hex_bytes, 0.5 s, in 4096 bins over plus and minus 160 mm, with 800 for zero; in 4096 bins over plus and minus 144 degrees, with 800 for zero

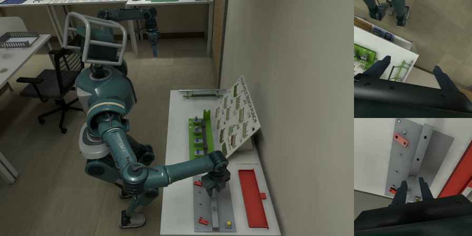R 120 921 547, 0 100 0, 88 0 48, 31. L -162 651 1318, 0 100 0, -19 0 98, 110. Base. Camera 1007, -3 67 74, 100 4 0

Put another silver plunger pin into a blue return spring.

7F97EF875800800800B80800800800800800800000800800800
